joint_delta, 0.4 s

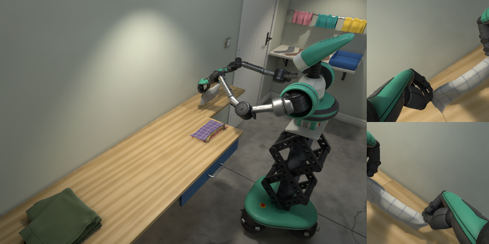R joints 69 21 -50 72 34 -69 37, 690 -103 1037, 14 9 -99, 99 2 14, 0, tips 14 44 123, 22 50 125, 4 51 125, -12 47 122, -28 49 110. L joints 65 16 -40 70 28 -71 30, 694 97 1036, 14 -9 -99, -99 5 -14, 0, tips 16 -42 122, 21 -56 125, 4 -54 124, -13 -51 122, -28 -53 109. Torso joints 305. Base. Camera -216 1585 1924, 49 -67 -56, -80 -60 1

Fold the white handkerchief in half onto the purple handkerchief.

Rt503513495i499492497m501496498r500500500l500500500 L500500500501500500500500t500492497i499508497m500501500r500500500l500499500 B460592501
